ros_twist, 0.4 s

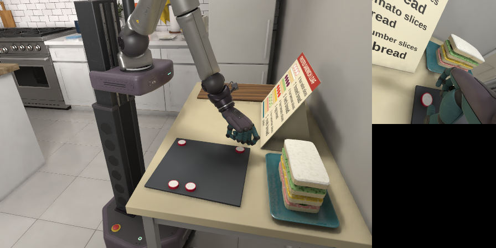R 520 -62 42, 0 0 -100, 97 -25 0, 27, tips 16 18 107, 16 76 108, 6 43 74, -10 40 66, -21 39 60. Base. Camera 683 -800 522, -40 78 -47, 90 44 -4

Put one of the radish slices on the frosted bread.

twist: {linear: {x: -0.003, y: 0.001, z: -0.017}, angular: {x: 0.00, y: 0.00, z: 0.00}}
gripper: {position: 0.027}
thumb: {thumb_x: 0.000, thumb_y: 0.000, thumb_z: 0.000}
index: {index_x: 0.000, index_y: 0.000, index_z: 0.000}
middle: {middle_x: 0.000, middle_y: 0.000, middle_z: 0.000}
ring: {ring_x: 0.000, ring_y: 0.000, ring_z: 0.000}
little: {little_x: 0.000, little_y: 0.000, little_z: 0.000}
cmd_vel: {linear: {x: 0.000, y: 0.000}, angular: {z: 0.000}}
